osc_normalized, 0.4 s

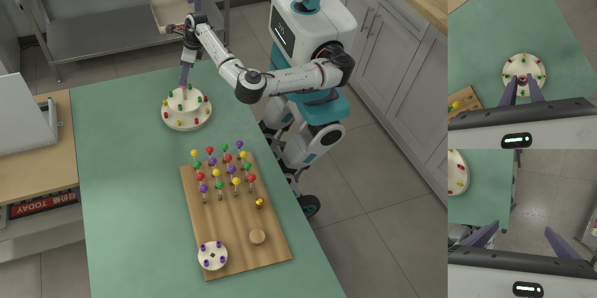R 370 -420 232, 0 0 -100, 0 -100 0, 128. L 511 -42 184, 25 -9 -96, -37 -93 -1, 27. Base. Camera 676 1048 1148, -18 -59 -79, -96 29 0

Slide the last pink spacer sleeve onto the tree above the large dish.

[0.000, 0.000, 0.000, 0.000, 0.000, 0.000, -1.00, -0.001, 0.000, -0.204, 0.000, 0.000, 0.000, 0.67, 0.000, 0.000, 0.000]
